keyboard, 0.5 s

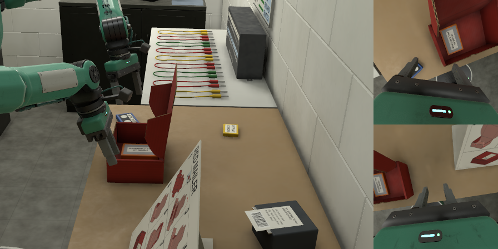R -155 608 1069, 34 94 0, 1 -1 -100, 40. L -156 619 1463, 22 97 -13, -52 0 -86, 91. Base. Camera 773, 2 44 90, 100 -4 0

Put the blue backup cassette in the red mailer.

R> w1 L> a16 f31 w112 e29 z4
